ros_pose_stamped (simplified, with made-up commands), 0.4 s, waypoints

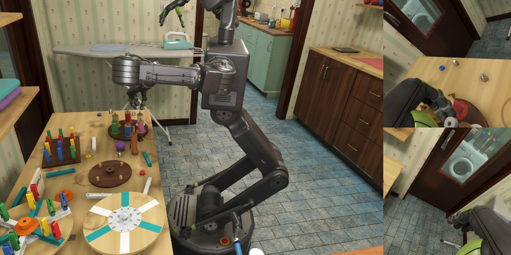R 287 -401 1206, 0 0 -100, 100 0 0, 96, tips 15 -12 123, 21 106 124, 4 106 125, -13 107 122, -28 104 102. L 390 -9 891, 1 0 -100, -92 39 -1, 13, tips 15 -33 124, 23 -61 125, 6 -62 125, -10 -43 56, -22 -42 51. Base. Camera 99 1139 1437, 3 -87 -49, -100 -6 5
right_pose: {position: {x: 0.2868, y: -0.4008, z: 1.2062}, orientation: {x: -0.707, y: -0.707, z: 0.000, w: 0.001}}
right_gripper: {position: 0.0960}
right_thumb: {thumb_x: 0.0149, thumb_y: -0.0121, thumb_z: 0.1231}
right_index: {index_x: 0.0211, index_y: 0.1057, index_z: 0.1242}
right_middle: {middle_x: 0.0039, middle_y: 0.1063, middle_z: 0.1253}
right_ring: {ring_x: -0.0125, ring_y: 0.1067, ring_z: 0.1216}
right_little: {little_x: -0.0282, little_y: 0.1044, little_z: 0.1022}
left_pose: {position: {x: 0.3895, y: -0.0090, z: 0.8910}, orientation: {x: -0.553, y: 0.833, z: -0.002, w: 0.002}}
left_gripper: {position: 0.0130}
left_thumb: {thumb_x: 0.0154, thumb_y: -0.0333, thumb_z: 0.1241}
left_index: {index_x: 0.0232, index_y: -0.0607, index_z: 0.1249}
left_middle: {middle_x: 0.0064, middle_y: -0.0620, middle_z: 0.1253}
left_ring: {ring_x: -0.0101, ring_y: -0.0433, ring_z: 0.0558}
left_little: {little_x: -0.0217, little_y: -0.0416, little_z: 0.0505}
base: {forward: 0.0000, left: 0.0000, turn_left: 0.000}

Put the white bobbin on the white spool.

right_pose: {position: {x: 0.2868, y: -0.4008, z: 1.2061}, orientation: {x: -0.707, y: -0.707, z: 0.000, w: 0.001}}
left_pose: {position: {x: 0.3856, y: -0.0086, z: 0.8857}, orientation: {x: -0.552, y: 0.834, z: -0.001, w: 0.001}}
left_gripper: {position: 0.0000}
left_thumb: {thumb_x: 0.0162, thumb_y: -0.0440, thumb_z: 0.1213}
left_index: {index_x: 0.0224, index_y: -0.0557, index_z: 0.1233}
left_middle: {middle_x: 0.0063, middle_y: -0.0569, middle_z: 0.1233}
left_ring: {ring_x: -0.0102, ring_y: -0.0436, ring_z: 0.0555}
left_little: {little_x: -0.0210, little_y: -0.0408, little_z: 0.0510}
base: {forward: 0.0001, left: 0.0000, turn_left: 0.000}
